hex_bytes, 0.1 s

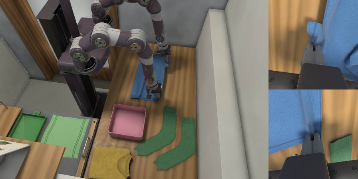R 145 1114 696, 29 96 -3, 95 -29 -15, 5. L 224 1070 981, 27 96 -8, -95 28 16, 3. Base. Camera 1957, -1 83 56, 100 1 0

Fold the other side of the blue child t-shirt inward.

7FF7CF7CD777815806EDB8018907978848107FFFDE800800800
